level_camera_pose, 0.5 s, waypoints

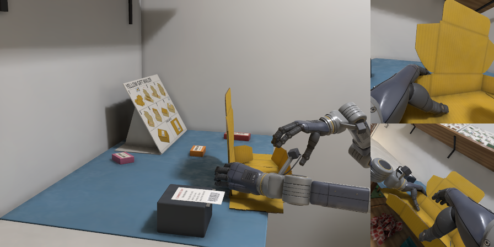R 322 331 1140, -57 81 -16, -78 -59 -22, 90, tips 15 -6 124, 21 100 125, 4 99 126, -13 100 122, -28 98 105. L 149 402 1102, -17 51 84, 88 45 -10, 66, tips 25 1 125, 21 -73 125, 4 -87 125, -12 -85 122, -27 -87 109. Base. Camera 1253, 0 21 98, 100 -1 0
R581583535443581484422441478090t500500500i500500500m500500500r500500500l500500500 L537601526483551584588545490066t500500500i500500500m500500500r500500500l500500500 B500500500

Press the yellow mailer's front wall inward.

R572586537441580486422440482090l500501500 L538605527481553583587549489082t471517492i500502500l500501500
